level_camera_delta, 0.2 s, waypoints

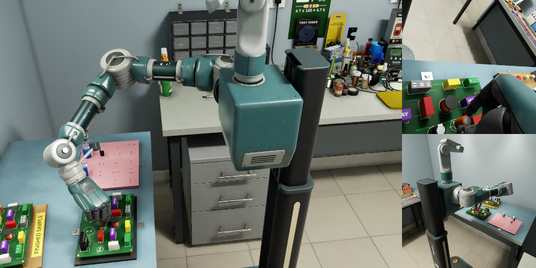R -283 835 794, 1 100 -3, 81 -2 -59, 4, tips 15 33 124, 16 58 125, 7 46 63, -10 42 56, -22 41 51. Base. Camera 885, 0 56 83, 100 0 0

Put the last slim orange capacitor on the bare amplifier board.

R500505500500497501496t502516495i503484494m500500500r500500500l501500500 B500500500
